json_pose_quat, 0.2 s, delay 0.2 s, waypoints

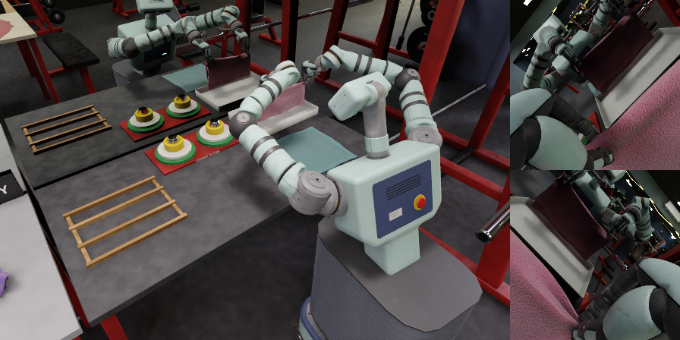R 742 -165 176, 30 4 -95, 94 13 30, 0, tips 13 28 105, 14 41 105, 5 38 53. L 710 54 177, 30 5 -95, -94 -13 -30, 0, tips 13 -34 102, 14 -48 104, 5 -37 53. Base. Camera -420 720 840, 68 -37 -63, -49 -87 -1
{"right": {"position": [0.742, -0.165, 0.176], "rotation": [0.102, 0.648, 0.746, 0.115], "gripper": 0.000, "thumb": [0.013, 0.028, 0.105], "index": [0.014, 0.041, 0.105], "middle": [0.005, 0.038, 0.053]}, "left": {"position": [0.710, 0.054, 0.177], "rotation": [0.118, -0.747, 0.647, -0.098], "gripper": 0.000, "thumb": [0.013, -0.034, 0.102], "index": [0.014, -0.048, 0.104], "middle": [0.005, -0.037, 0.053]}, "base": [0.000, 0.000, 0.000]}

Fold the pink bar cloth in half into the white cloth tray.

{"right": {"position": [0.827, -0.153, 0.166], "rotation": [0.144, 0.640, 0.737, 0.165], "thumb": [0.019, 0.069, 0.080], "index": [0.022, 0.007, 0.078]}, "left": {"position": [0.795, 0.067, 0.166], "rotation": [0.165, -0.738, 0.639, -0.142], "thumb": [0.018, -0.066, 0.082], "index": [0.021, -0.016, 0.083], "middle": [0.005, -0.038, 0.053]}}
